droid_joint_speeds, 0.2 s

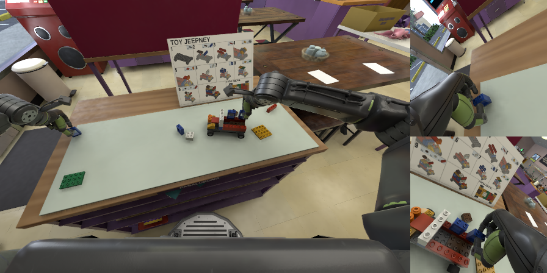R joints 89 45 -88 113 52 -81 77, 519 -161 85, 4 0 -100, 99 -11 4, 3, tips 18 33 106, 18 59 108, 6 45 63, -10 43 56, -22 42 51. L joints 94 85 -102 94 60 -58 55, 470 561 37, 0 0 -100, -81 -59 0, 12, tips 17 -28 106, 17 -67 107, 7 -43 73, -10 -40 66, -21 -39 59. Torso joints 275. Base. Head 0 52. Camera 96 2 476, 61 0 -79, 0 -100 0

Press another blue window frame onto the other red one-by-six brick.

[-0.02, -0.01, -0.01, -0.02, 0.00, 0.00, 0.00, 1.00, 0.000, 0.000, 0.000, 0.000, 0.000, 0.000, 0.000, 0.000, 0.000, 0.000, 0.000, 0.000, 0.000, 0.000, 0.000, -0.02, 0.00, -0.01, 0.00, -0.01, 0.02, 0.01, 0.92, -0.005, 0.012, 0.003, -0.004, -0.003, 0.001, 0.000, 0.000, 0.000, 0.000, 0.000, 0.000, 0.000, 0.000, 0.000, 0.000, 0.000, 0.000, 0.00, 0.00, 0.00]
